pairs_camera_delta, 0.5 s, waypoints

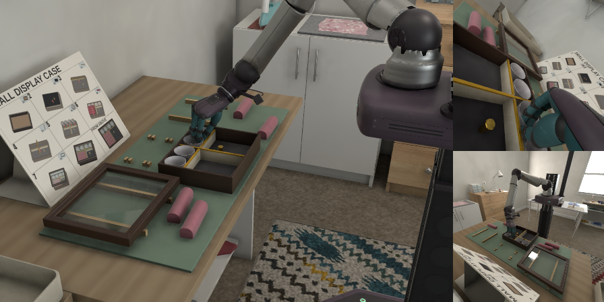R -75 -40 1596, -30 85 44, -74 9 -67, 1, tips 15 39 125, 23 55 125, 7 54 126, -10 42 56, -22 42 51. Base. Camera 1599, 0 -87 -49

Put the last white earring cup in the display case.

position x=-2 y=+3 z=+0 grip=+4 thumb thumb_x=+0 thumb_y=-3 thumb_z=+0 index index_x=+0 index_y=+3 index_z=+0 middle middle_x=+0 middle_y=+3 middle_z=+0 ring ring_x=+0 ring_y=-1 ring_z=+0 little little_x=+1 little_y=-1 little_z=+1 | base forward=+0 left=+0 turn_left=+0.0
